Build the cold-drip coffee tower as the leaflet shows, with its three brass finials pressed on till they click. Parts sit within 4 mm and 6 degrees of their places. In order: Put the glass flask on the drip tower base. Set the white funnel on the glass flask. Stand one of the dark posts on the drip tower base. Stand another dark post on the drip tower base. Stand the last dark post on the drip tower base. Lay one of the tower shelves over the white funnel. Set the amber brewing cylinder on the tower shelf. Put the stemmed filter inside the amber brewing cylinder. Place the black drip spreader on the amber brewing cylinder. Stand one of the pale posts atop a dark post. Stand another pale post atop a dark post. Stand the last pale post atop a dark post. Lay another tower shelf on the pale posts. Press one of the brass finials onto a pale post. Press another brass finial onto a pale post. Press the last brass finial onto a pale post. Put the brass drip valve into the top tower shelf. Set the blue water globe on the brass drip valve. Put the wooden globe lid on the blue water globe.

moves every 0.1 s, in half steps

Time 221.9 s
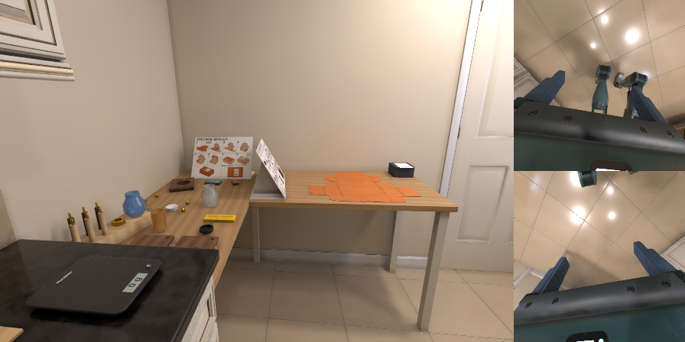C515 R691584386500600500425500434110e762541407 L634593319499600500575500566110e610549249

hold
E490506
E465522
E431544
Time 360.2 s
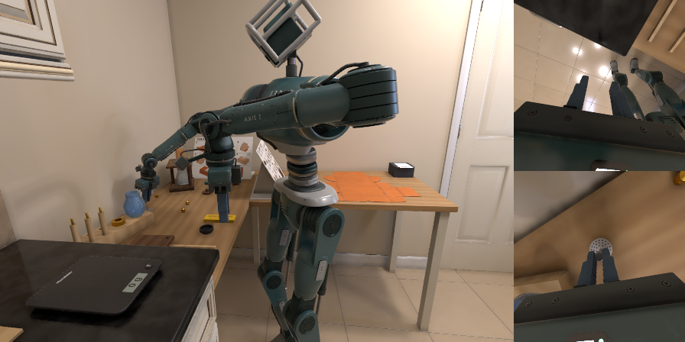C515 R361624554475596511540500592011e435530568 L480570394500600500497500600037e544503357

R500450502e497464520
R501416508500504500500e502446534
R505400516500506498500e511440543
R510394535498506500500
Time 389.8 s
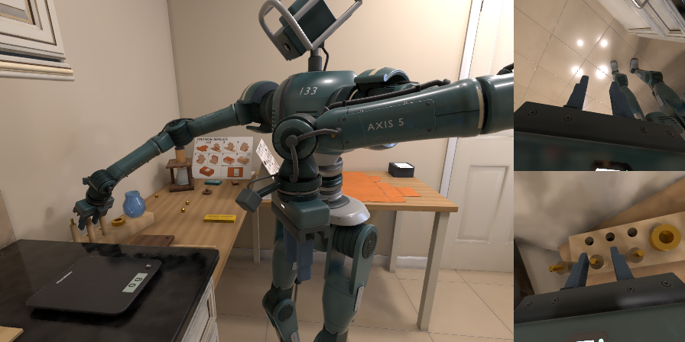C515 R346609465446581523540500592037e430532492 L515570343500600500473500596037e586502323

hold
hold
R500498500500500500462
hold
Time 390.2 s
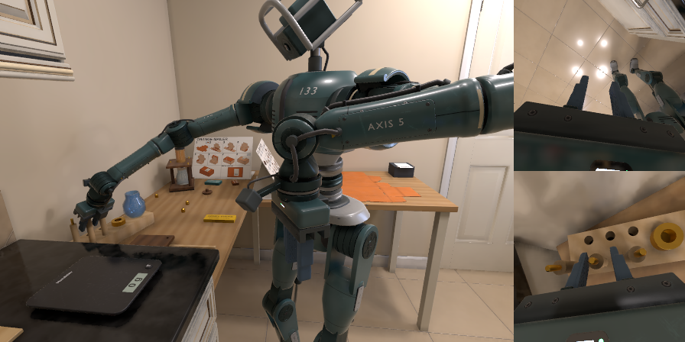C515 R346610464446581523540501592031e430532492 L515570343500600500473500596037e586502323

R500500500
hold
hold
hold
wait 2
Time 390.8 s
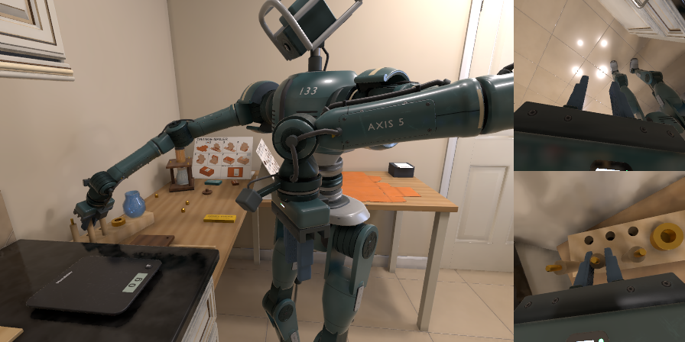C515 R346610464446581523540501592019e430532492 L515570343500600500473500596037e586502323

R500476500
R500448500
R500418500
R500400500
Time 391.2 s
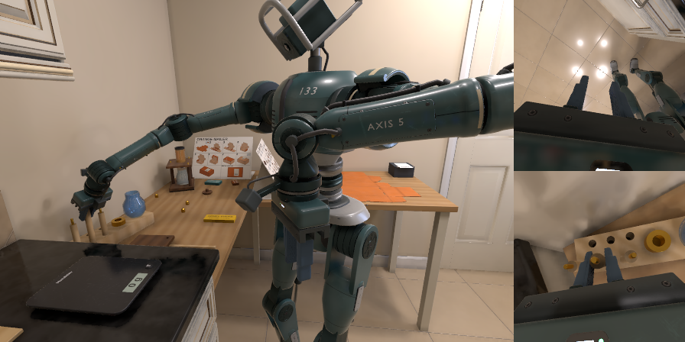C515 R346598464446581523540501592019e429527496 L515570343500600500473500596037e586502323

R500388500e494438533
R502386502500502500500
R503388509
R503392515
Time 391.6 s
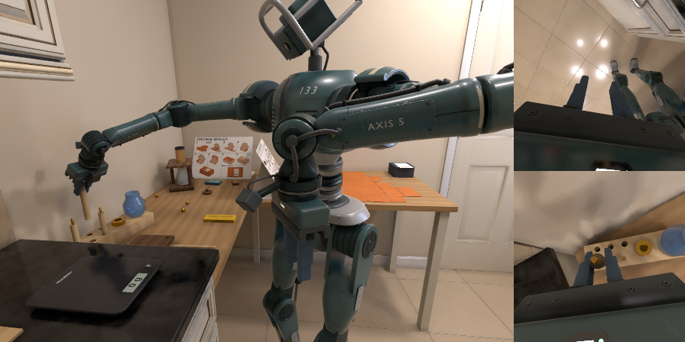C515 R347575465446581523540501592019e429515503 L515570343500600500473500596037e586501323

R505396531500502500500
R509404552
R513424575502502500500
R516444592
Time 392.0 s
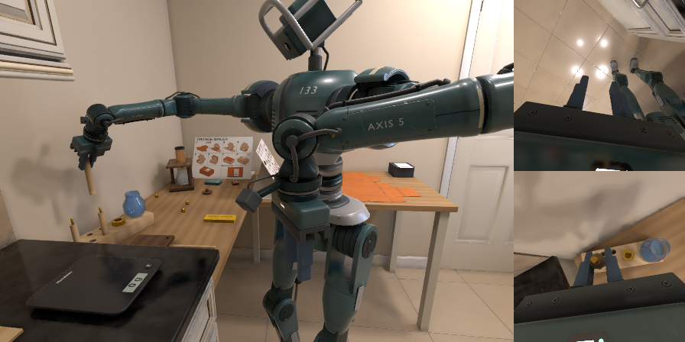C515 R349557477446581524541500591019e431508515 L515570343500600500473500596037e586501323

R516462604500502500500
R517474611
R519482611500502500500
R519484611
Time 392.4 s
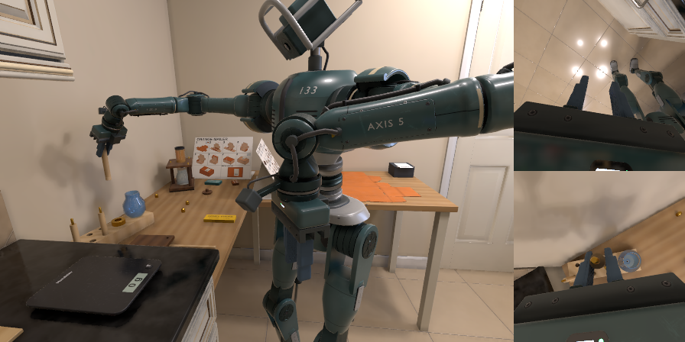C515 R353551500446581525542500591019e439507532 L515570343500600500473500596037e586501323

R519484609500504500500
R519484611
R519484611
R519484611
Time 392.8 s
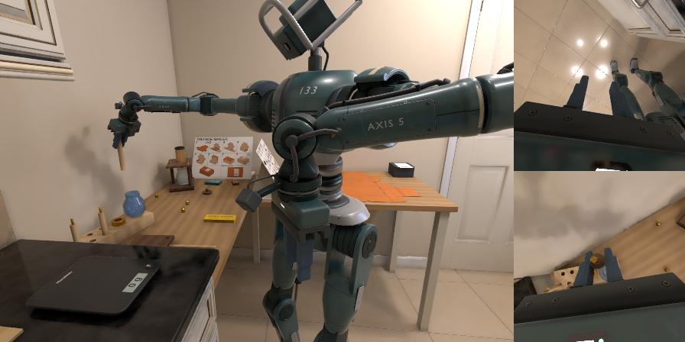C515 R357548523447581525544501590019e450509545 L515570343500600500473500596037e586501323

R519484609500502500500
R519484609
R519484609502504500500
R519484611e540514527
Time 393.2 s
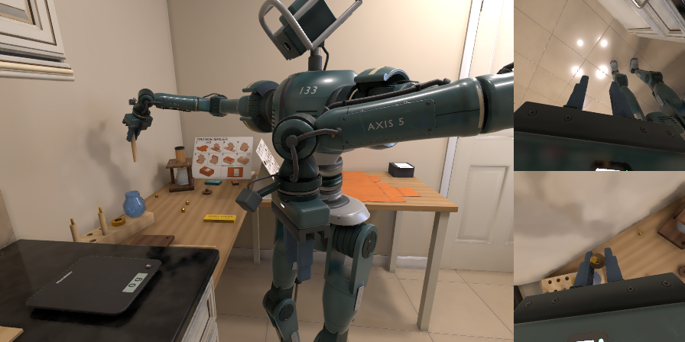C515 R361544546447581527545500589019e459511554 L515570343500600500473500596037e586501323

R519484611e535516520
R519484611500502500500e531516518
R519484611
R519484609500502500500
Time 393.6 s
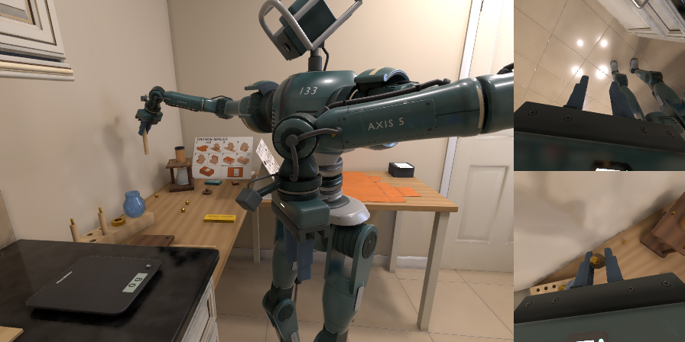C515 R365541569448581527546500589019e466514558 L515570343500600500473500596037e586502323

R519484609
R520484607500502500500
R517486600
R515488588502502500500
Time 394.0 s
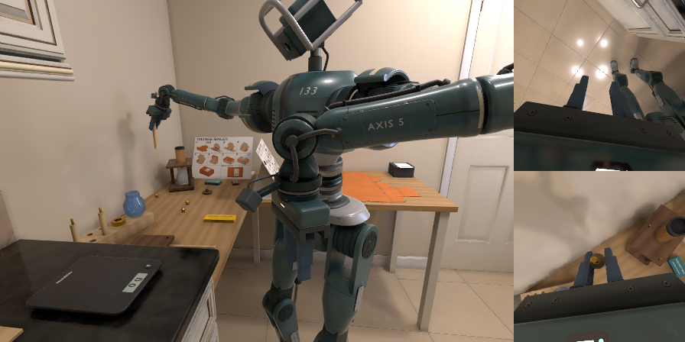C515 R368538591448581527547500588019e467514559 L515570343500600500473500596037e586502323

R511490565
R508492544
R504494523
R501498508
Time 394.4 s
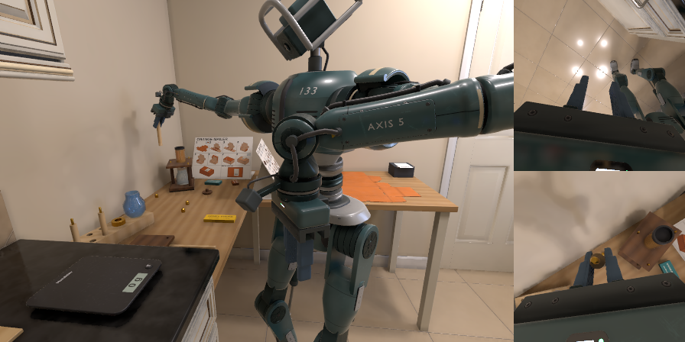C515 R370536599448581528548499588019e466513558 L515570343500600500473500596037e586502323

hold
hold
hold
B499496498
B496490494
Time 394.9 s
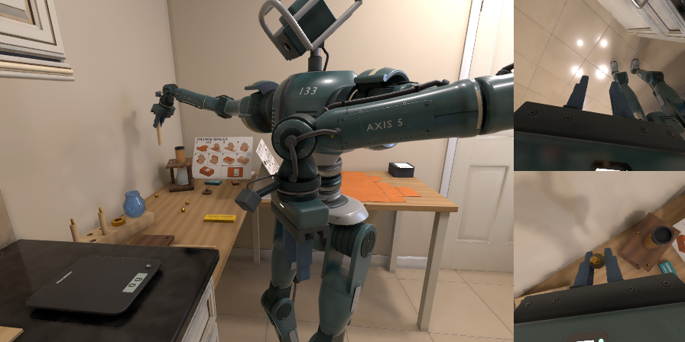C515 R370536600448581529548499588019e466513559 L514570344500600500473500596037e585502323

B493484489
B490478485
B488472482
B487468480
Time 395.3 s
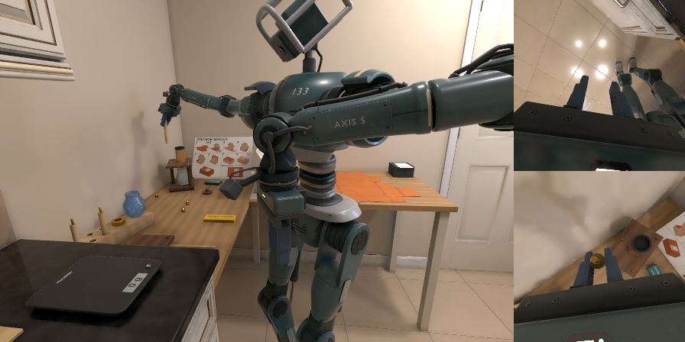C515 R375536619450581531552499585019e468513571 L507570356500600500477500597037e578502331

B486465478
B485464477
B484464477
B485466477
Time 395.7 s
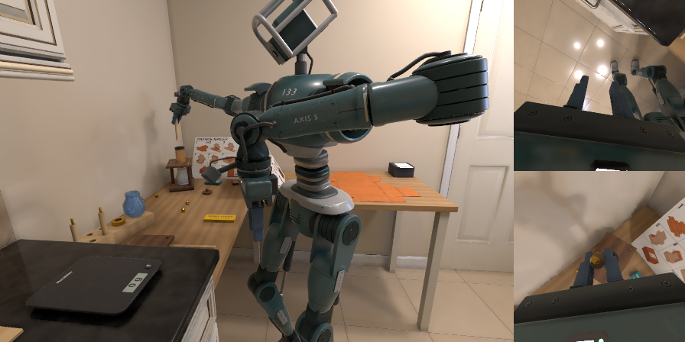C515 R382536646452581534557499582019e472513591 L497570375500600500484500599037e567502345

B487469479
B489473482
B491479486
B493485490
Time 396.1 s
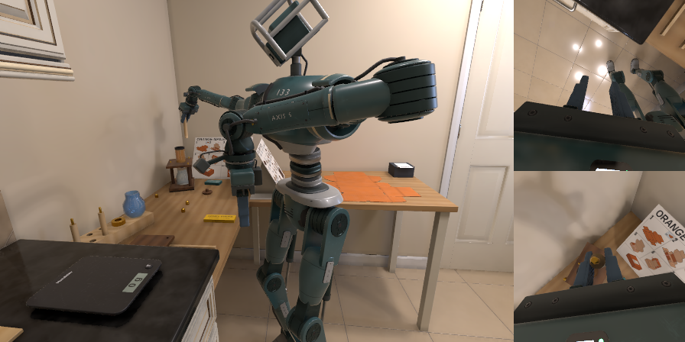C515 R390537665454581536561499579019e477513608 L491569389500600500489500599037e558502356

B496492495
hold
hold
hold
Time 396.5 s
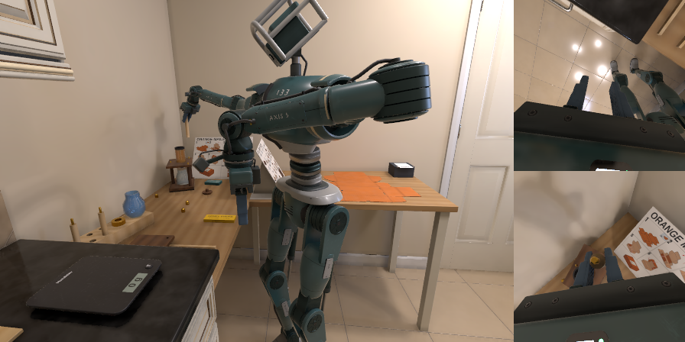C515 R390536667454581537562499579019e478513610 L490570390500600500489500599037e557502358

hold
hold
R502522500
R502546498
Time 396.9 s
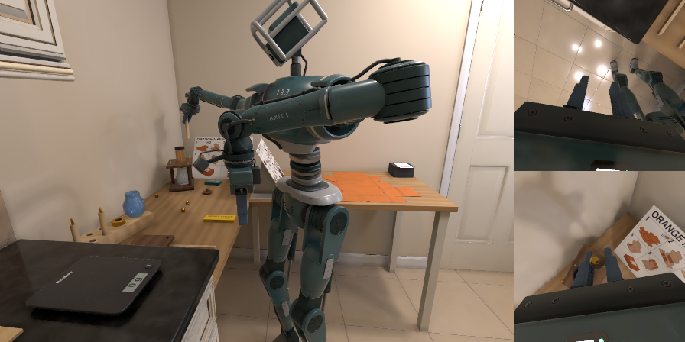C515 R391539667454581537562499578019e479513611 L490570390500600500489500599037e557502358

R504572500
R504586500498500500500
R506588500
R504576498
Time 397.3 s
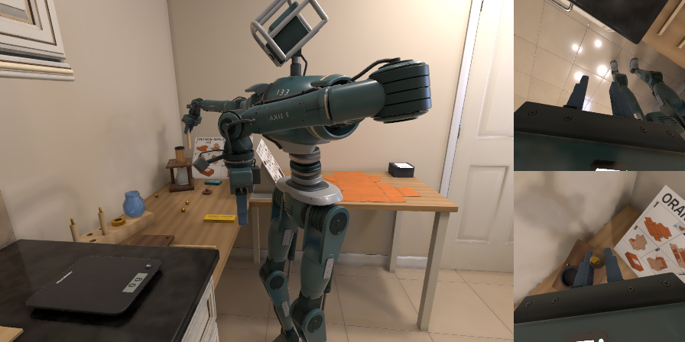C515 R392556667454581537562500579019e483515612 L490570391500600500489500599037e557502358

R504558498e504510502
R502542498e502510500
R500522498
hold
